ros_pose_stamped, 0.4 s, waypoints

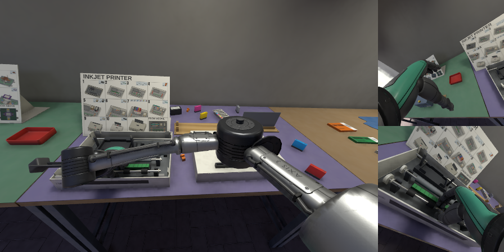R 524 82 39, 12 -3 -99, 95 -27 13, 16, tips 15 31 125, 24 62 126, 6 62 125, -10 40 66, -21 39 60. L 531 395 374, 34 1 -94, -94 -1 -34, 96, tips 15 12 123, 21 -106 124, 4 -106 125, -13 -107 122, -28 -104 102. Base. Camera 169 -30 440, 78 -30 -55, -32 -94 6
right_pose: {position: {x: 0.5241, y: 0.0822, z: 0.0393}, orientation: {x: 0.797, y: 0.601, z: 0.039, w: 0.050}}
right_gripper: {position: 0.0155}
right_thumb: {thumb_x: 0.0150, thumb_y: 0.0312, thumb_z: 0.1248}
right_index: {index_x: 0.0237, index_y: 0.0619, index_z: 0.1256}
right_middle: {middle_x: 0.0061, middle_y: 0.0616, middle_z: 0.1254}
right_ring: {ring_x: -0.0098, ring_y: 0.0403, ring_z: 0.0658}
right_little: {little_x: -0.0210, little_y: 0.0388, little_z: 0.0596}
left_pose: {position: {x: 0.5309, y: 0.3950, z: 0.3744}, orientation: {x: -0.701, y: 0.692, z: -0.121, w: 0.124}}
left_gripper: {position: 0.0960}
left_thumb: {thumb_x: 0.0151, thumb_y: 0.0120, thumb_z: 0.1231}
left_index: {index_x: 0.0211, index_y: -0.1057, index_z: 0.1242}
left_middle: {middle_x: 0.0040, middle_y: -0.1062, middle_z: 0.1253}
left_ring: {ring_x: -0.0125, ring_y: -0.1069, ring_z: 0.1216}
left_little: {little_x: -0.0281, little_y: -0.1044, little_z: 0.1022}
base: {forward: 0.0000, left: 0.0000, turn_left: 0.000}

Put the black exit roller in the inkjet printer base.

right_pose: {position: {x: 0.5246, y: 0.0818, z: 0.0660}, orientation: {x: 0.797, y: 0.601, z: 0.039, w: 0.050}}
right_gripper: {position: 0.0178}
right_thumb: {thumb_x: 0.0152, thumb_y: 0.0316, thumb_z: 0.1240}
right_index: {index_x: 0.0234, index_y: 0.0637, index_z: 0.1256}
right_middle: {middle_x: 0.0070, middle_y: 0.0651, middle_z: 0.1259}
right_ring: {ring_x: -0.0098, ring_y: 0.0404, ring_z: 0.0652}
right_little: {little_x: -0.0206, little_y: 0.0388, little_z: 0.0595}
left_pose: {position: {x: 0.5317, y: 0.3950, z: 0.3740}, orientation: {x: -0.701, y: 0.692, z: -0.120, w: 0.124}}
base: {forward: 0.0000, left: 0.0001, turn_left: 0.000}
